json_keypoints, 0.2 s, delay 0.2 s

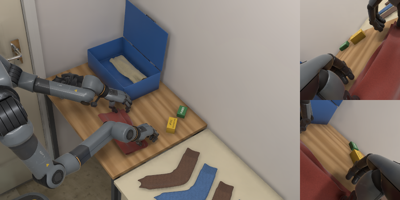R 629 -185 824, 21 2 -98, 96 16 21, 36, tips 17 20 123, 26 73 125, 6 73 125, -15 73 121. L 630 29 823, 22 -3 -98, -87 45 -20, 36, tips 17 -21 123, 26 -73 125, 6 -73 125, -15 -73 121. Base. Camera -69 -1134 2242, 42 57 -70, 84 -54 7
{"right": {"points": [604.0, -187.6, 941.3, 601.6, -189.7, 818.1, 655.8, -180.6, 829.7], "thumb": [16.9, 20.4, 123.3], "index": [25.9, 72.9, 124.6], "middle": [5.6, 73.2, 124.9], "ring": [-14.9, 73.1, 121.1]}, "left": {"points": [603.7, 32.4, 940.3, 605.4, 41.9, 817.5, 653.9, 16.5, 828.9], "thumb": [17.1, -20.7, 123.4], "index": [25.9, -73.1, 124.7], "middle": [5.6, -73.2, 124.9], "ring": [-14.9, -73.0, 121.1]}, "base": [0.0, 0.0, 0.000]}

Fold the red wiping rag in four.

{"right": {"points": [608.0, -187.1, 941.2, 605.7, -189.2, 818.1, 659.7, -180.1, 829.6], "thumb": [16.8, 20.2, 123.4], "index": [26.4, 73.5, 124.7], "middle": [5.6, 73.5, 124.3], "ring": [-14.5, 73.3, 121.2]}, "left": {"points": [609.7, 26.5, 939.3, 613.5, 41.6, 817.0, 662.0, 16.0, 828.2], "thumb": [16.9, -20.3, 123.4], "index": [25.6, -73.1, 124.7], "middle": [5.6, -73.3, 124.8], "ring": [-14.6, -72.3, 121.9]}, "base": [-0.2, 0.0, 0.000]}
